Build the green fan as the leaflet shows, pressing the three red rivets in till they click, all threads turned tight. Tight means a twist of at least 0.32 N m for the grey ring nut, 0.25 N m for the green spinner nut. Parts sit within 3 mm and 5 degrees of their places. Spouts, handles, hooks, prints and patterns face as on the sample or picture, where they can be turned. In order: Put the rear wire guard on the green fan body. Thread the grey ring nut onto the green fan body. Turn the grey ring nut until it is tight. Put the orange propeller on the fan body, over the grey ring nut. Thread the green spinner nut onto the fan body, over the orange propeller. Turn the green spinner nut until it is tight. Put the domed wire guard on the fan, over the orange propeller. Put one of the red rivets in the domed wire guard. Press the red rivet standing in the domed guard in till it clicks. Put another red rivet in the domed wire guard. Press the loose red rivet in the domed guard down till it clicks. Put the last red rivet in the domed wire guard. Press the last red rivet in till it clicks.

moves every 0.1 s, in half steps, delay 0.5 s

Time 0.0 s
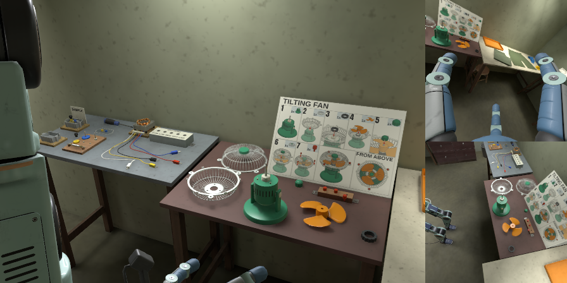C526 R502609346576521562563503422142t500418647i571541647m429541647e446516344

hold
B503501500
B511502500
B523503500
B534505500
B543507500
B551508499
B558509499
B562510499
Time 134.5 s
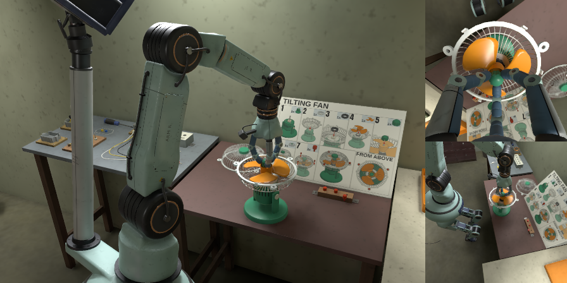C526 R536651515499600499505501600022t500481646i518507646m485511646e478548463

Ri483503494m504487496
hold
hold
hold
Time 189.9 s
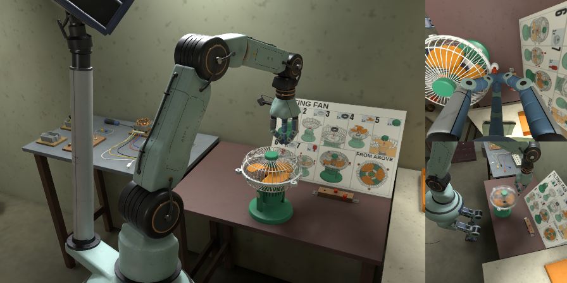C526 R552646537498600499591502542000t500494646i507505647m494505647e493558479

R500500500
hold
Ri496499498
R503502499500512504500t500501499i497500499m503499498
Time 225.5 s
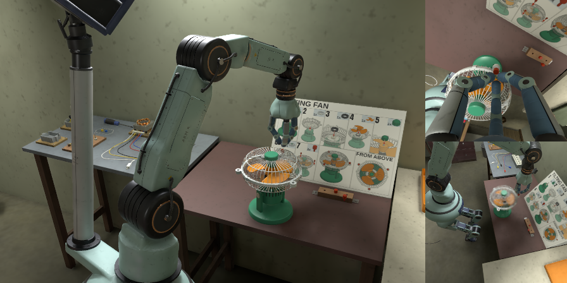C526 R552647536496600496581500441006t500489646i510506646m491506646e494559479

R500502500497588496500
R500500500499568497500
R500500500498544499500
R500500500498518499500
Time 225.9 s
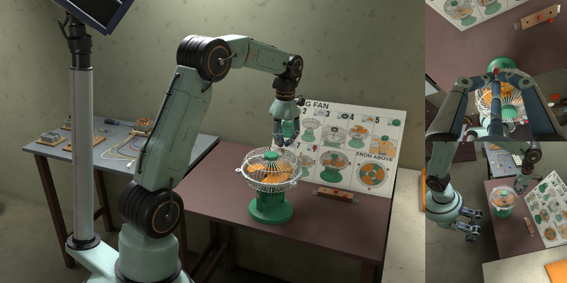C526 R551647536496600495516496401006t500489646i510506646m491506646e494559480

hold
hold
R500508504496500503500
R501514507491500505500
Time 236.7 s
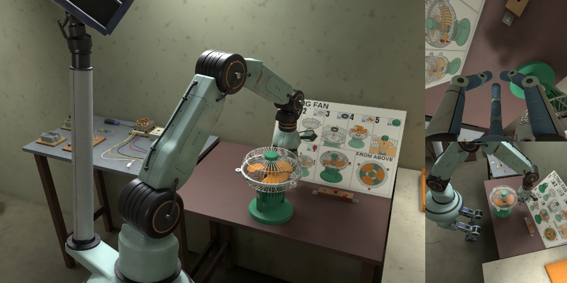C526 R555677544497600496454496411017t500483646i514508646m485509646e504571491

hold
hold
R496516498
R495520496
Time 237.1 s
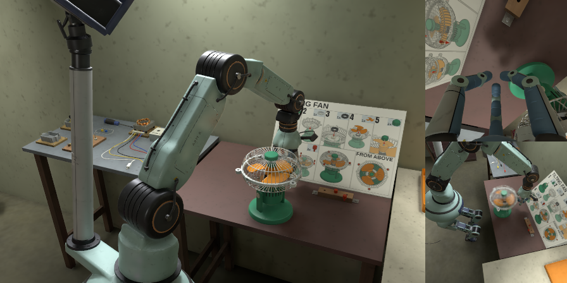C526 R556678544497600496454495411017t500483646i514508646m485509646e504571491

R495524496
R495526496
hold
hold
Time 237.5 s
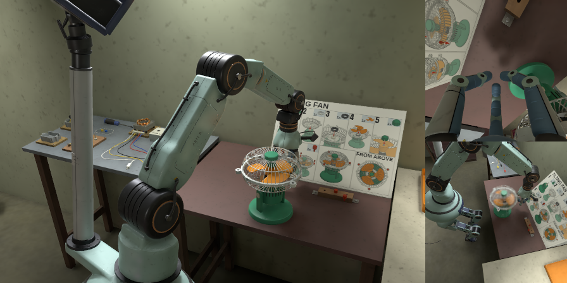C526 R556678544497600496454495411017t500483646i514508646m485509646e504572491

hold
R497526496
R497530496
R496528498
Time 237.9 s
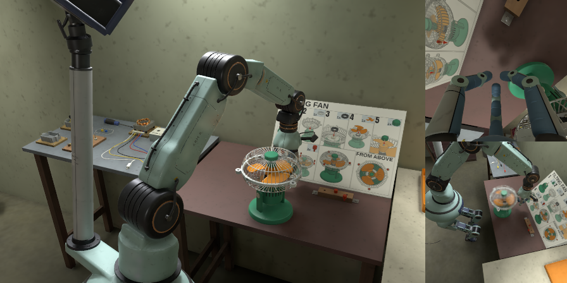C526 R556678543496600495454494411017t500483646i514508646m485509646e505572491

R496526498
hold
hold
R496530498
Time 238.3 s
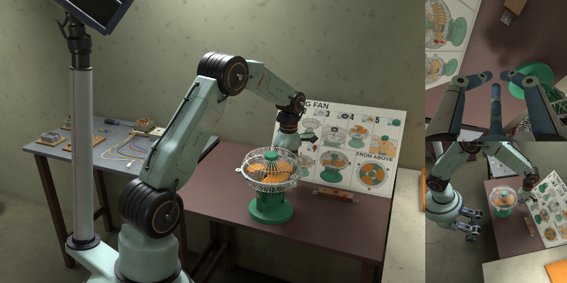C526 R556679543496600495454493411017t500483646i514508646m485509646e505572492

R497534496
hold
R496534498
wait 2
R498520499
R499508502
R500500504
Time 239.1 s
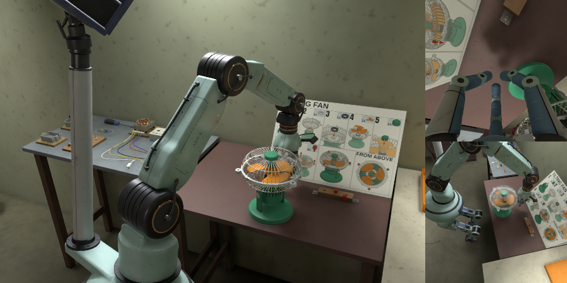C526 R556679543496600494454493411017t500483646i514508646m485509646e505572492

R501492503
R501488503
R501488503
R499492502
hold
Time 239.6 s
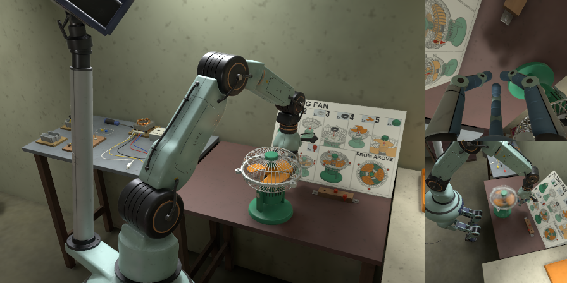C526 R556679543496600495454494411017t500483646i514508646m485509646e505572491

hold
hold
R500478500497500501500t500498500i502501500m499501500
R498454499496500503500
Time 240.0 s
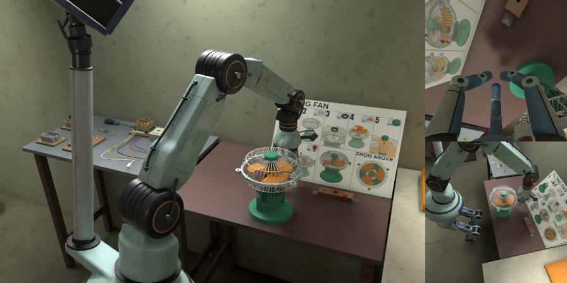C526 R556677543497600497454496411017t500483646i514508646m485509646e504571490

R496438498496500503500
R497432496495500502500
R495428496495500502500
R495430493
R494444486
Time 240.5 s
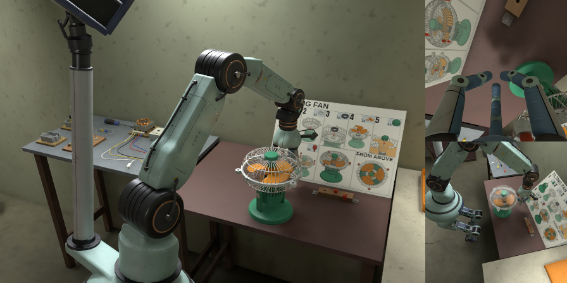C526 R556675544497600496454495411018t500483646i514509646m485509646e503570490

R491462482
R493480488499500502500
hold
hold
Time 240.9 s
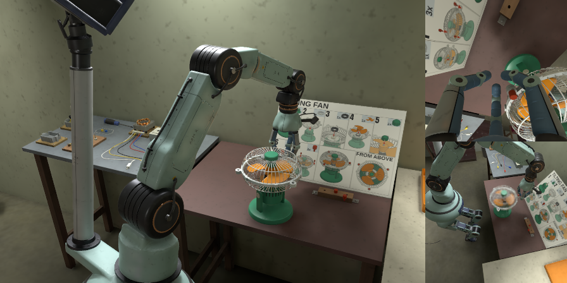C526 R555660543496600493454492411021t500481646i516509646m484509646e500566487

hold
R496512494
R495522488
R494520490
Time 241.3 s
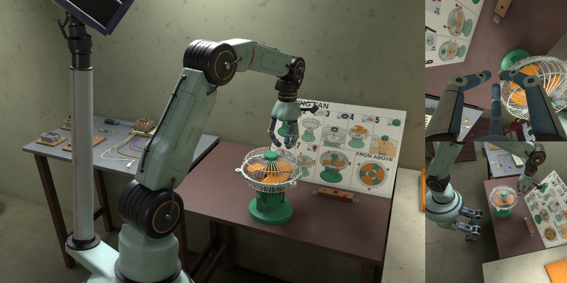C526 R553650540495600493454492412021t500481646i516509646m484509646e497563484

R496514494
R498510495
R499506497
hold
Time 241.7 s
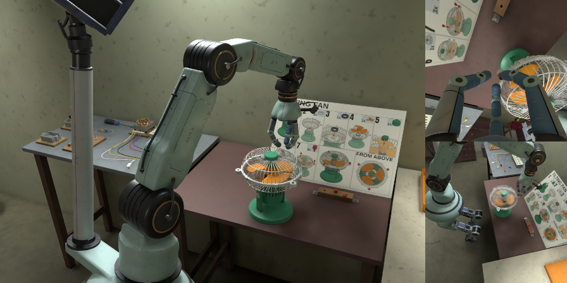C526 R553651539495600493454491412021t500481646i516509646m484509646e497562484

hold
hold
R499500497t500504500i496497500m503498500
hold
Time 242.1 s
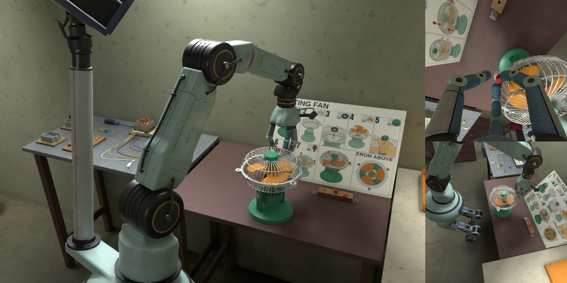C526 R552655538495600493454491412021t500481646i516509646m484509646e497562483

R499500497t500504500m503498500
R499502497t500504500i495498500m504498500
Rt500504500i499500500m504498500
R498500499t500504500i500501500m499500500
Rt500504500
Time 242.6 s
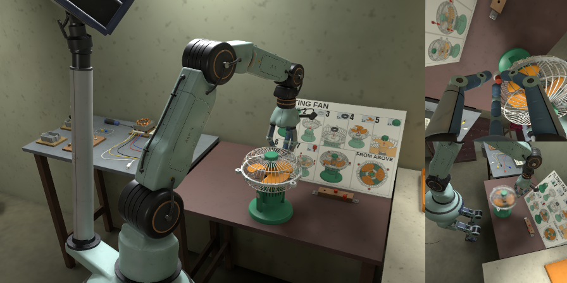C526 R552655537495600493454491412020t500482646i515509647m485509646e497562483

Rt500504500
R500498500t500501499i496498498m504499499
R499496497t500504498i492496496m508496497
R499496497t500505497i490494495m510495496
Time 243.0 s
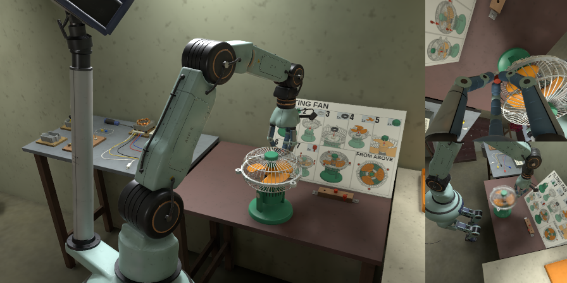C526 R552655537495600493454491412011t500488646i513507647m488507647e496562483

Rt500507496i490495495
Rt500508496i490496495m510496495
Rt500508495i489495494m510495494
Rt500506497i492496496m508496496
R501498503t500502499i497499499m503499499
